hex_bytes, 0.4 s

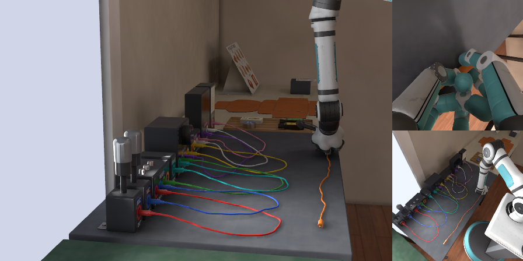R 444 515 2014, 16 70 70, 98 -22 0, 17, tips 0 13 126, 16 -6 148, 10 16 149, 14 -10 105, 22 8 81. Base. Camera 519, 0 21 98, 100 0 0

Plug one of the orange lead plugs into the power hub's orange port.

8278077E0800800800DDA800800800800800800800800800800800800800800800800800800
